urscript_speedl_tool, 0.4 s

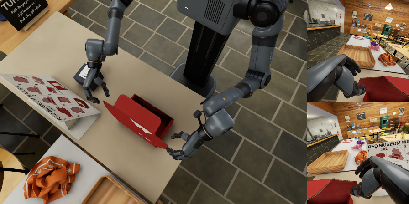R -270 796 327, 44 71 -55, -79 1 -62, 35, tips 17 21 124, 26 73 125, 6 73 125, -15 73 121. L 46 795 114, -68 71 20, 28 -1 96, 36, tips 17 -20 123, 26 -72 125, 6 -73 124, -15 -73 121. Base. Camera 1821, -4 93 35, 100 4 0

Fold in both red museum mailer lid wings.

speedl(in_tool([-0.005, -0.003, 0.093, -0.02, 0.00, 0.02]), a=5) # right
rq_move(185) # right
set_thumb([-0.002, 0.004, 0.000]) # right
set_index([-0.001, -0.006, 0.000]) # right
set_middle([0.000, -0.006, 0.000]) # right
set_ring([0.001, -0.006, 0.000]) # right
speedl(in_tool([0.004, -0.008, 0.102, -0.02, 0.00, 0.02]), a=5) # left
rq_move(189) # left
set_thumb([0.000, -0.005, 0.000]) # left
set_index([-0.001, 0.012, 0.000]) # left
set_middle([0.000, 0.013, 0.000]) # left
set_ring([0.001, 0.014, 0.000]) # left
set_base([0.000, 0.000, 0.000])
